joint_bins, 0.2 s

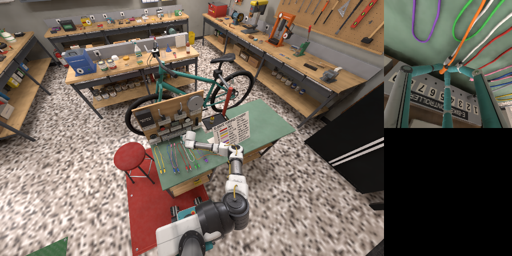R joints 59 37 -87 90 44 -54 -35, 687 -140 37, 46 14 -88, -18 98 6, 6, tips 0 -19 198, 3 2 200, -5 1 200. Torso joints 487. Base. Camera 12 -30 1166, 57 -17 -80, -30 -95 -1

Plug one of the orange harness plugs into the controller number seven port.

133 123 124 117 129 128 127 23 128 128 128 128 128 128 128 128 128 129 128 128 128
